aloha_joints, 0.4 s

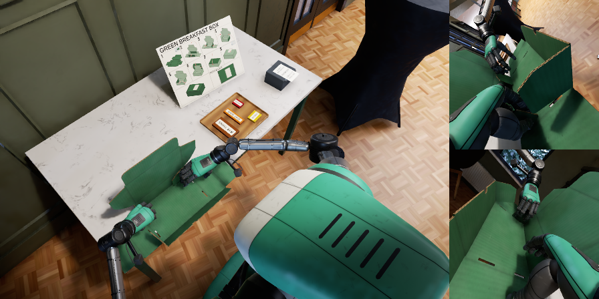R joints 32 55 -46 102 92 -37 -56, 483 -137 817, 24 23 -94, 34 89 30, 86, tips 15 -4 124, 21 97 125, 4 98 125, -13 98 121, -28 98 106. L joints 41 39 -46 88 87 -59 -82, 517 102 807, 32 -14 -93, 14 99 -10, 0, tips 18 -40 124, 25 -52 123, 8 -52 122, -13 -70 122, -27 -71 109. Torso joints 264. Base. Camera 97 207 1864, 31 -43 -85, -78 -62 3
[0.716, 0.679, -0.802, 1.535, 1.511, -1.021, -1.423, 0.00, 0.018, -0.040, 0.124, 0.025, -0.052, 0.123, 0.008, -0.052, 0.122, -0.013, -0.070, 0.122, -0.027, -0.071, 0.109, 0.553, 0.963, -0.808, 1.785, 1.614, -0.640, -0.971, 0.90, 0.015, -0.004, 0.124, 0.021, 0.097, 0.125, 0.004, 0.098, 0.125, -0.013, 0.098, 0.121, -0.028, 0.098, 0.106, 0.264, 0.000, 0.000, 0.000]

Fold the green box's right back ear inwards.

[0.682, 0.629, -0.735, 1.387, 1.706, -1.090, -1.682, 0.00, 0.026, -0.069, 0.109, 0.019, -0.036, 0.115, 0.006, -0.043, 0.117, -0.013, -0.069, 0.122, -0.027, -0.071, 0.109, 0.647, 1.021, -0.829, 1.938, 1.434, -0.742, -0.502, 0.71, 0.015, 0.006, 0.124, 0.021, 0.087, 0.125, 0.004, 0.087, 0.125, -0.013, 0.088, 0.121, -0.027, 0.090, 0.109, 0.264, 0.000, 0.000, 0.000]
